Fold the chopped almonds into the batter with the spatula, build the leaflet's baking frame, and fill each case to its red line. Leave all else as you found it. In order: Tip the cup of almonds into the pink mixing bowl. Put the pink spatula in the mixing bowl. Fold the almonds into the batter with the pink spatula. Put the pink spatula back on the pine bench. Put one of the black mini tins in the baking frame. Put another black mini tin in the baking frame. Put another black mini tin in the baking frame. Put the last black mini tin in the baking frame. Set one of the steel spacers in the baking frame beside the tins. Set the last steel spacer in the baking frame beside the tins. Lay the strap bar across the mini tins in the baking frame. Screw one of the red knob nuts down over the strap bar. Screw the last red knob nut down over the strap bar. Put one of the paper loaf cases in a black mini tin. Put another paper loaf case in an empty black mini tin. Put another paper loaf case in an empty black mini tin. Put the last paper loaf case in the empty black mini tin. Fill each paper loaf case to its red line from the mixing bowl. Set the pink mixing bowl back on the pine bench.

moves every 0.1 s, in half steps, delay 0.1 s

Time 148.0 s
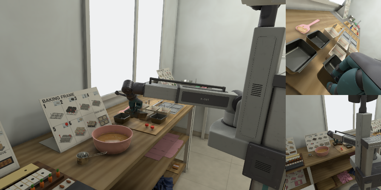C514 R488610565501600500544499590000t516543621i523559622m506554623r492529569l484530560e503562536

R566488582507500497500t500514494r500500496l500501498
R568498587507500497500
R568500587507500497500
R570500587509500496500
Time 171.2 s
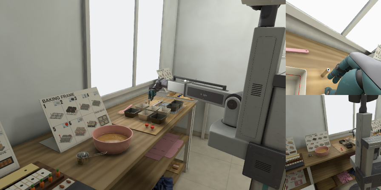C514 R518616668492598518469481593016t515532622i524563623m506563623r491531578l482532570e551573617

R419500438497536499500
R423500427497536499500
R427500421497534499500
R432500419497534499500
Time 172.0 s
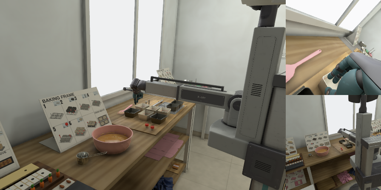C514 R486616633502599516521484596016t515532622i524563623m506563623r491531578l482532570e504571585

R456502404496526500500
R458506407496526500500
R468524429496520500500
R478542453496512500500
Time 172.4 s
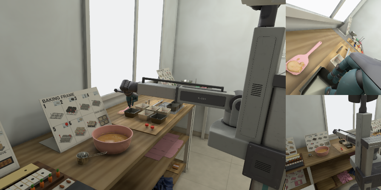C514 R478617615504599514538485592016t515532622i524563623m506563623r491531578l482532570e493572573

R490542478497506499500
R498528495
R501514502498500501500
hold
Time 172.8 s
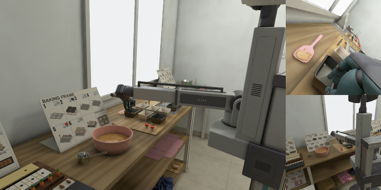C514 R475624608506599513543486589016t515532622i524563623m506563623r491531578l482532570e488578568

hold
hold
hold
hold
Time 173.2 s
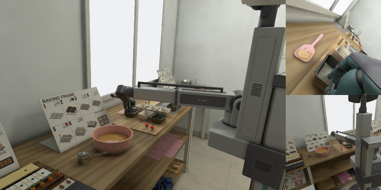C514 R475625608505599512543487589016t515532622i524563623m506563623r491531578l482532570e488578569

R503500503
hold
hold
hold
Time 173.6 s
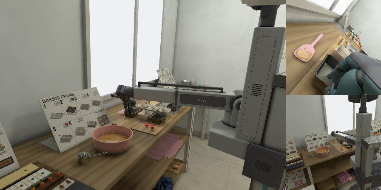C514 R476625609505599512543487589016t515532622i524563623m506563623r491531578l482532570e488578569

R500514500
R499526498499502498500
R500530500
R501524502
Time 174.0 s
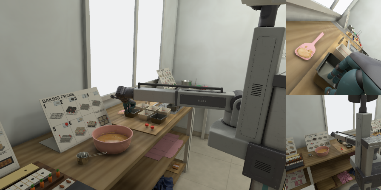C514 R475629608506599512543486589016t515532622i524563623m506563623r491531578l482532570e487582569

R501514502
R501506502
hold
hold
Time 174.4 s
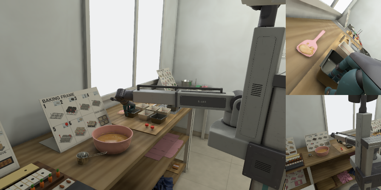C514 R475631608506599512544486589016t515532622i524563623m506563623r491531578l482532570e487584569

Rt500502500i500497499m500498500
Rt500505500i500494499m500495500
Rt500505500i500496499
Rt500505500i500499500m500495500
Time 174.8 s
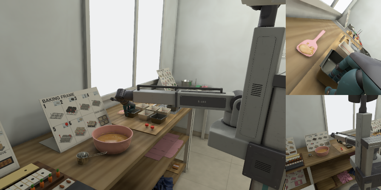C514 R476631608506599512544486589010t515535622i524559622m506560623r491531578l482532570e487584569

Rt500504500i500498500m500495500
Rt500504500i500496499m500495500
Rt500504500m500495500
Rt500501500i500496499m500499500
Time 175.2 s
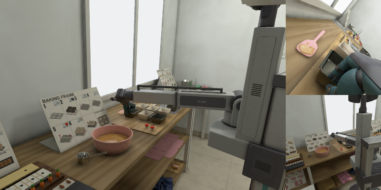C514 R476631608506599512544486589002t515539622i524556622m507555623r491531578l482532570e487584569

Rt500499500i500496499
Rt500504499i499500500m500497499
Rt501511496i499498499m499493497r500499498l501500499
Rt502517493i499496499m499491496r500499496l501499496
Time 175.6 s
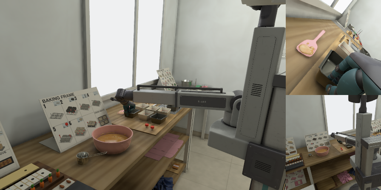C514 R476631608506599512544486589001t515539623i524555621m507554623r491531578l482532570e487584569

R501496502t502518492i499493498m499490495l502499496
R501476502r500499496l502499496
R501452502503498501500t502516493r500499496l502500496
R503428503r500499496l501499496
